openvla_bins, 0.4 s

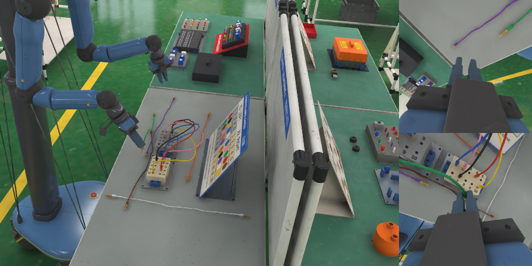R -234 42 1765, 50 75 43, 48 17 -86, 9. L -179 -265 2190, 13 64 76, -86 46 -24, 16. Base. Camera 1189, 6 -83 -56

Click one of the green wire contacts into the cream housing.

140 133 122 166 172 122 1 120 146 148 163 135 175 44 128 128 128
